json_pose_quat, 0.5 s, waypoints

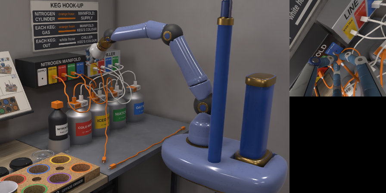R 752 8 394, 77 -19 -60, -63 -15 -76, 8, tips 0 -8 143, 13 5 145, -13 5 145. Base. Camera -568 1346 702, 56 -79 -26, -81 -58 2
{"arm": {"position": [0.752, 0.008, 0.394], "rotation": [0.221, -0.650, 0.616, -0.387], "gripper": 0.008, "thumb": [0.000, -0.008, 0.143], "index": [0.013, 0.005, 0.145], "middle": [-0.013, 0.005, 0.145]}, "base": [0.000, 0.000, 0.000]}

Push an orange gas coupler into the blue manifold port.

{"arm": {"position": [0.782, 0.008, 0.366], "rotation": [0.228, -0.648, 0.623, -0.374], "gripper": 0.000, "thumb": [0.000, -0.004, 0.141], "index": [-0.005, -0.002, 0.134], "middle": [0.007, 0.000, 0.134]}}
